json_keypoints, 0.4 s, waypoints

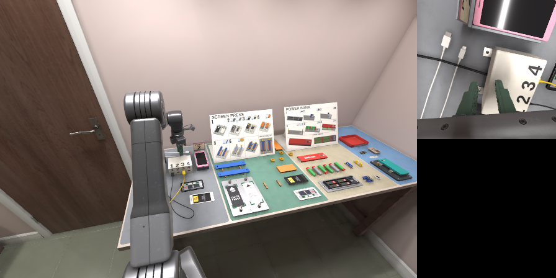R 630 -294 899, 0 0 -100, -100 5 0, 27. Base. Camera -93 -48 1516, 70 -43 -58, -52 -85 0
{"arm": {"points": [630.5, -294.6, 1019.0, 653.2, -295.4, 898.9, 606.6, -293.3, 899.1]}, "base": [0.0, 0.0, 0.000]}

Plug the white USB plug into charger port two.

{"arm": {"points": [697.8, -373.7, 996.1, 717.8, -385.5, 876.1, 677.7, -361.4, 876.2]}, "base": [0.1, 0.0, 0.000]}
